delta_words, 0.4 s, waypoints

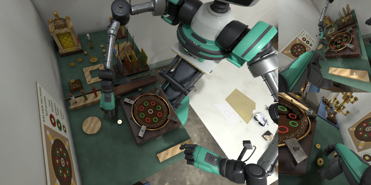R -96 764 320, 0 100 1, 5 1 -100, 57, tips 15 11 124, 24 83 125, 7 83 125, -10 40 67, -22 39 59. L 263 627 73, -16 98 9, 84 18 -51, 48, tips 15 -4 125, 15 -89 125, 6 -44 74, -9 -40 66, -21 -39 59. Base. Camera 805, 7 86 50, 100 -8 0

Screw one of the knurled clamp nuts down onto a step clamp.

R right 2 down 23 near 3 tipright 1 close 33t500516500i500480500m500480500r500499499l501499499 L right 0 close 1t500500500i500500500m500500500r500500500l500500501 B500500500
